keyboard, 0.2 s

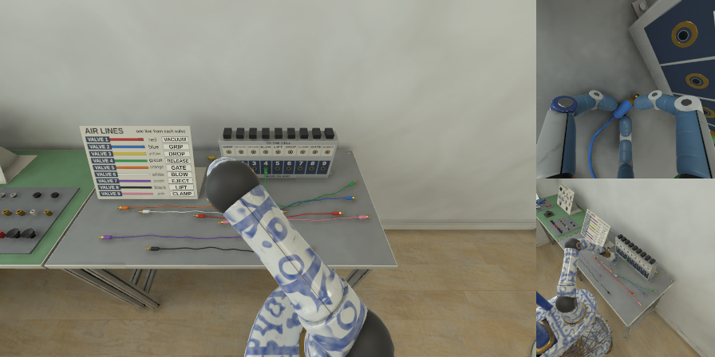R -112 737 606, 1 84 54, 88 -26 39, 27, tips 0 -21 132, 19 10 133, -18 11 133. Base. Head 0 48. Camera 1595, 0 74 67, 100 0 0

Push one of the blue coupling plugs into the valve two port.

> x7 thumb 0 5 0 index -3 -1 1 middle 4 -2 1
